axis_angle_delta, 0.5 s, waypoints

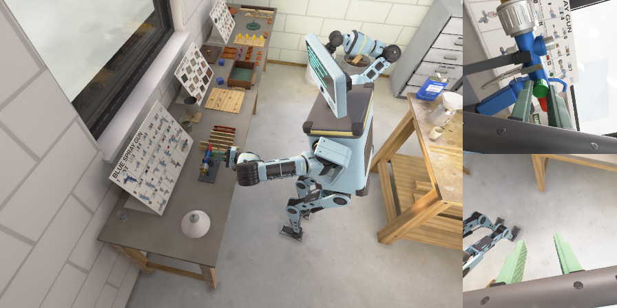R 269 -416 1162, 26 21 -94, 65 -76 1, 40. L 586 298 957, 96 27 1, 12 -44 89, 21. Base. Camera 120 1017 2079, 27 -54 -79, -89 -45 1

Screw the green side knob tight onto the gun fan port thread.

right position: 0.0 0.0 0.0
left position: 0.1 -0.1 0.2; rotation: -0.06 -0.99 -0.10 0.5; gripper: 3.2
base: 0.0 0.0 0.0
